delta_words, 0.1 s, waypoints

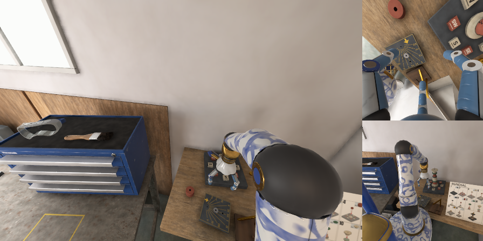R 205 593 386, -2 100 0, 97 2 24, 101, tips 0 -62 147, 49 28 147, -50 29 147. Base. Camera 771, 0 53 85, 100 0 0

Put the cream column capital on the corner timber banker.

R right 26 up 64 away 57 ccw 30 tipright 1 close 13t500510500i491495500m509495500 B500500500
